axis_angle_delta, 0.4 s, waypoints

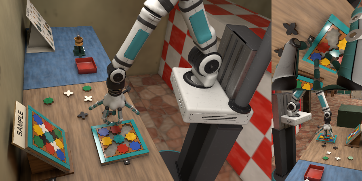R 446 83 71, 0 0 -100, 8 100 0, 54, tips 0 -35 146, 113 -36 129, 20 29 147, -20 28 146, -112 -37 129. Base. Camera 463 877 814, -11 -80 -58, -99 6 10

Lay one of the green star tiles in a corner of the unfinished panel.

position: 6.9 -13.7 0.1; rotation: 0.01 -0.01 1.00 5.0; gripper: 5.4; thumb: 0.0 0.0 0.0; index: 0.0 0.0 0.0; middle: 0.0 0.0 0.0; ring: 0.0 0.0 0.0; little: 0.0 0.0 0.0
